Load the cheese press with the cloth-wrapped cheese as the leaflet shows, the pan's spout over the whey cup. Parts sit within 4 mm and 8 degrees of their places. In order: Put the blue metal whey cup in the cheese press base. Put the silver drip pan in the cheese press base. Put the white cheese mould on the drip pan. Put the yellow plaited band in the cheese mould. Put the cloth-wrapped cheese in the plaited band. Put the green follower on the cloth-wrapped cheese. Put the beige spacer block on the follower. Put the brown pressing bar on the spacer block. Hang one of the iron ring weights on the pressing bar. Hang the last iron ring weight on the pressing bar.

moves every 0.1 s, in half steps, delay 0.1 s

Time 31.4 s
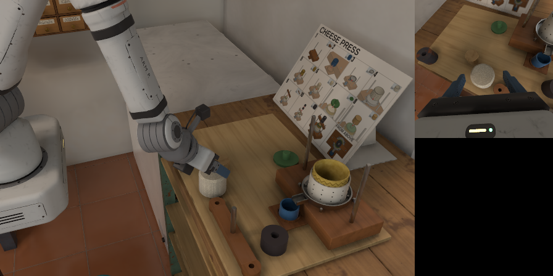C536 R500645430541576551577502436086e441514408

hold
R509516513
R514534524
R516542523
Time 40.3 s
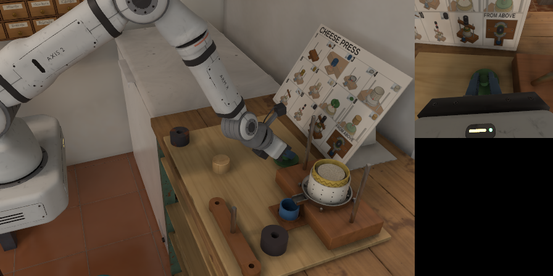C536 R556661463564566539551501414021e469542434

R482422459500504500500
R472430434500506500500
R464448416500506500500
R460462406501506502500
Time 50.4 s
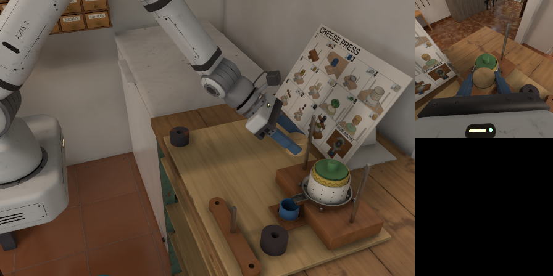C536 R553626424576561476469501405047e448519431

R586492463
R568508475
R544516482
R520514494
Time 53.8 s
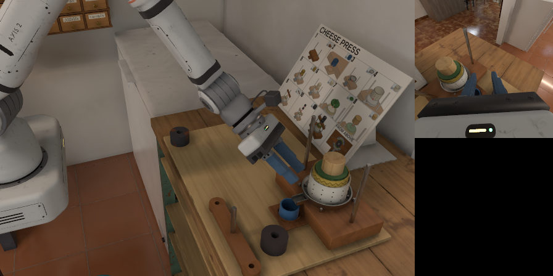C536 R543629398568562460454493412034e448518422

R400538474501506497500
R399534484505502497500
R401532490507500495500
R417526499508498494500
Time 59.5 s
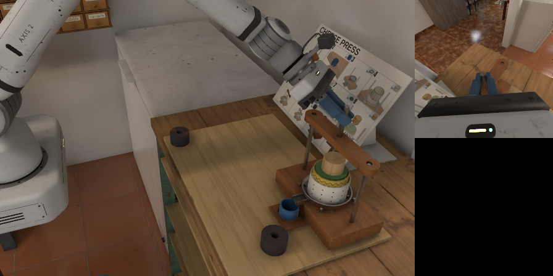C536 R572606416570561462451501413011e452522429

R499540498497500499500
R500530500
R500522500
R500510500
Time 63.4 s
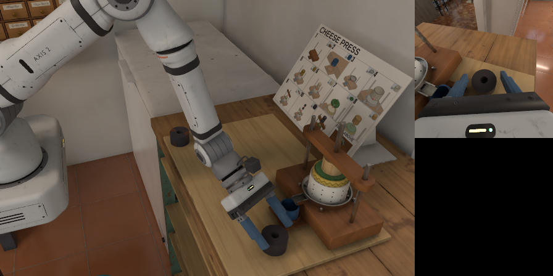C536 R536659386557560445430501428074e467538420

R499502498500500500460
R498500501500500500460
R498500501500500500490
R498496501500500500490
R498478501500498500490
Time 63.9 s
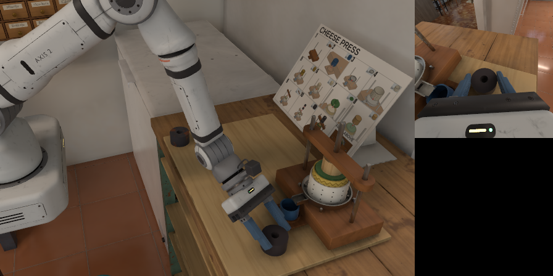C536 R536661386557560444430501429058e467539420

R502452503
R512420514499494498500
R518400526499490498500
R525392534499486498500
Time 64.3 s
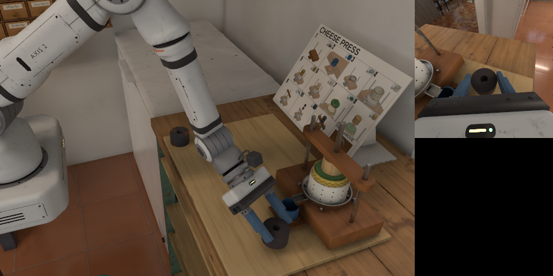C536 R537653387558561446432500427058e463533420

R528392537500486500500
R532394539500486500500
R532394539501486497500
R530396540501486497500
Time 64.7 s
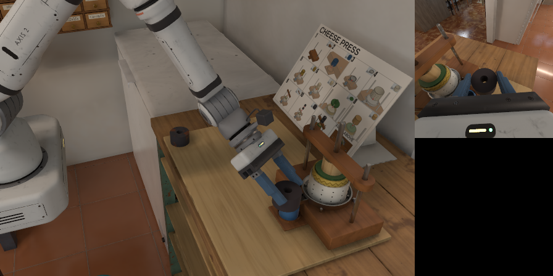C536 R543632394563561452439500421058e451520423

R530396540500488500500
R533396541500488500500
R537398540499486498500
R547406543499486498500
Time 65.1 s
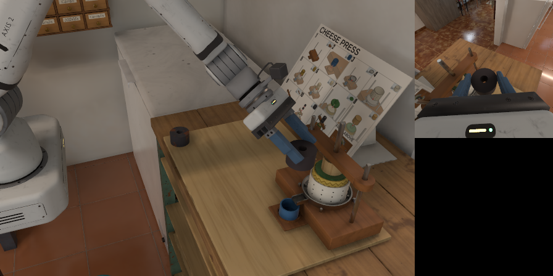C536 R549611403567561458446501416058e441513424

R558418545500486500500
R574446544500486500500
R583476540500486500500
R569502530499490498500
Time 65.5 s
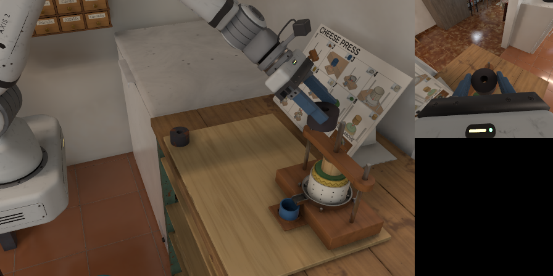C536 R561596412572560465455501411058e439512426

R547514519
R519510506
hold
R497496499
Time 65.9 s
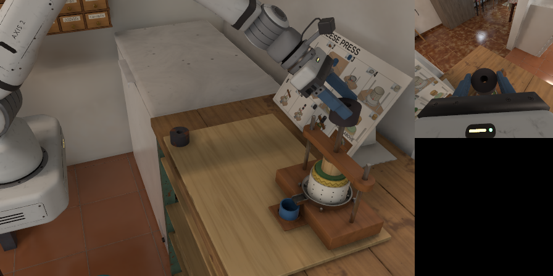C536 R572598416573560468459501409058e447517428

hold
hold
hold
hold
R496494498
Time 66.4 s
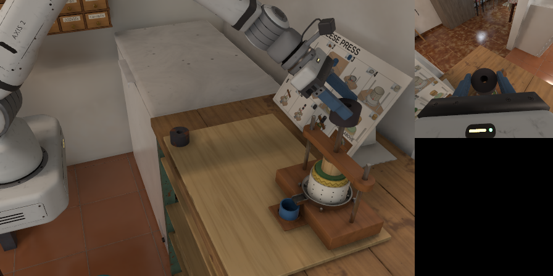C536 R572598416573560468459501409058e447517428

hold
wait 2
R498496501
hold
R500498500
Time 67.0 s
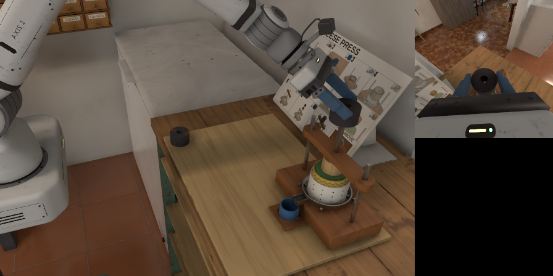C536 R572598416573560468459501409058e447517428

R500502500
R500508500501498497500
R498512501
R497516499
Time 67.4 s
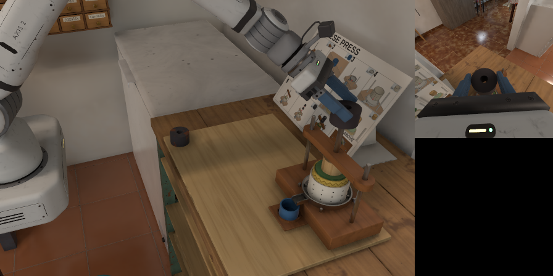C536 R572599416574559468460502409058e447518428

R497522499
R497532499
R498540501
R498542501
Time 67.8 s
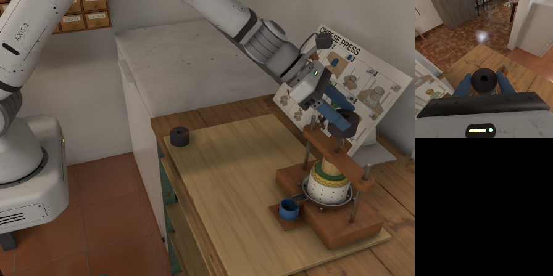C536 R572605416574559468460502409058e449519428

R500544500
R499542498
R497538499
R498524501
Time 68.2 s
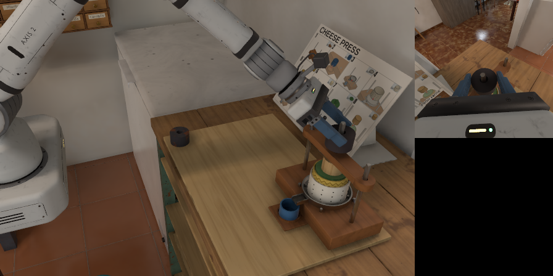C536 R572615416574560469460502409058e454523428

R498512501
R497504499
R499502498500500500511
hold
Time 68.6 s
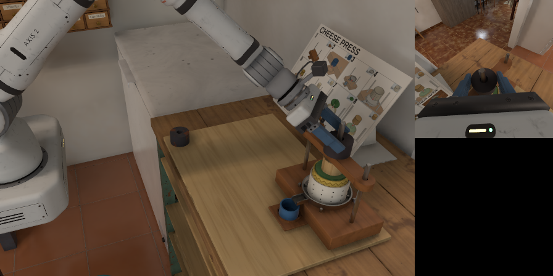C536 R572619416574560468460502409058e456525428

hold
R498502501
hold
hold
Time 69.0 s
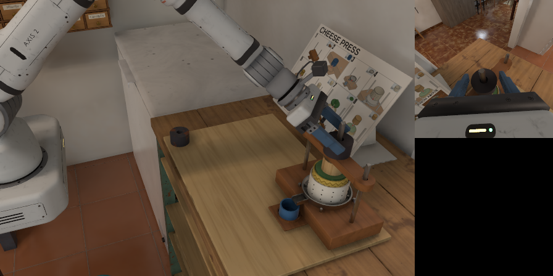C536 R572618416574560468460502409069e456525428

hold
R499470498500502500506
R497440502
R485424527501500502500
R470440559502500506500
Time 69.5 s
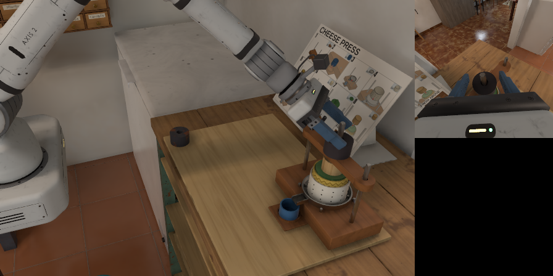C536 R572613416574559468459502409071e453523428

R457478585504500509500
R446518595504500509500
R442544593504498509500
R440554589503500508500
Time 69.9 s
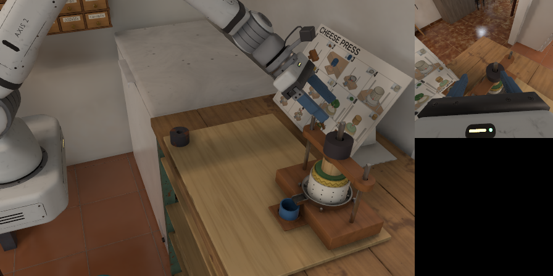C536 R564607431571563469459502409075e446517434

R435556586502500506500
R431556583502500506500
R428554579502498506500
R424552576501498504500
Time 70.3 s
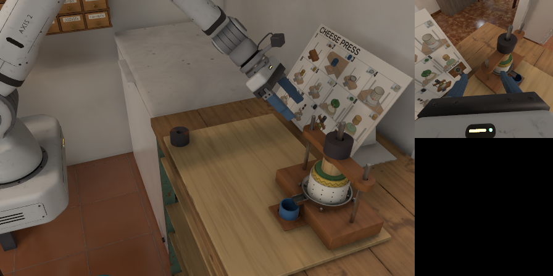C536 R550618448568567470459501409075e444517443

R419552573498498504500
R415550570498498504500
R410546564
R408544560498498501500
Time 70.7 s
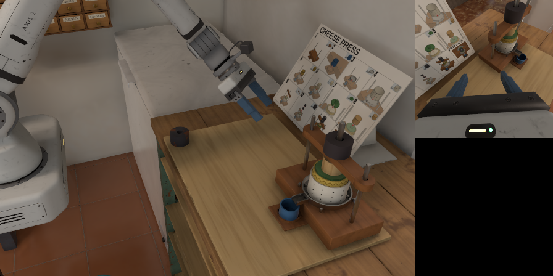C536 R536627461567569470460499408075e440518452

R405540555498496501500
R401540553497494499500
R398534546498494497500
R396534542498494497500
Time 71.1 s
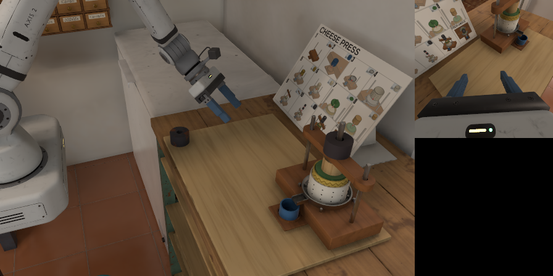C536 R514637474567568471463498407075e435518461

R392530537499492496500
R391528531498490494500
R390530524499488491500
R396534518502488492500
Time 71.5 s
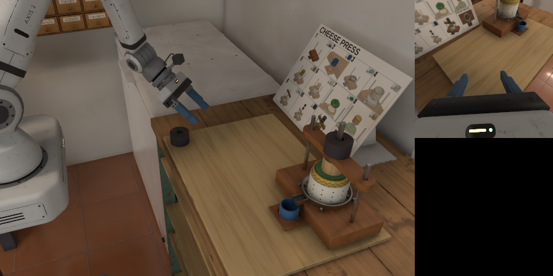C536 R492643482571565474468498405075e426518470

R420540514503490493500
R448540506502492496500
R477528501
hold
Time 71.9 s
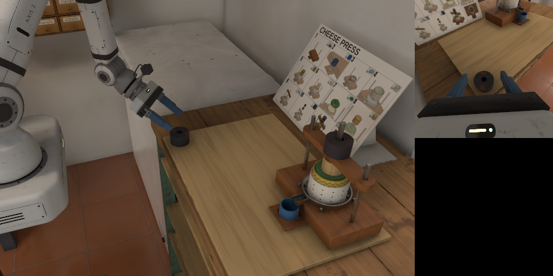C536 R476650484576562480474500403075e420523480

hold
hold
hold
hold
R500500500
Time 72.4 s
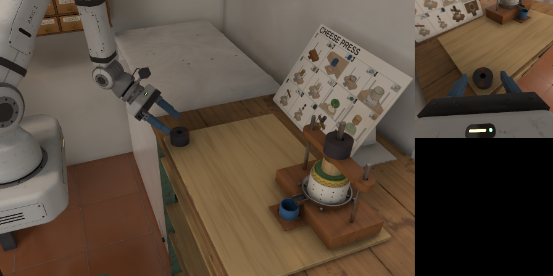C536 R474652484576562481475500403075e420524482

R501500502
hold
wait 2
R513512498
R525526497
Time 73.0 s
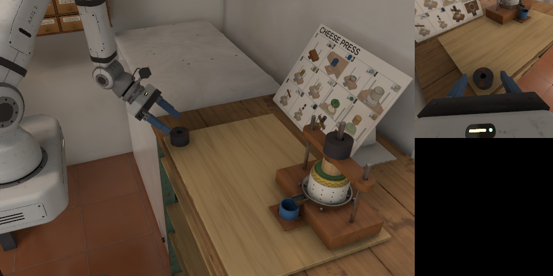C536 R474652484576562481475500403075e420524482

R528542498
R521548498
R512542499
R507530500500500500460
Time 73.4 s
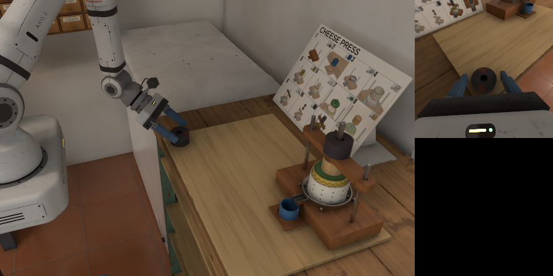C536 R479661484576562480475500403075e427531485

R502514499500500500460
R500506500500500500460
R500500500500500500460
R500500500500500500460
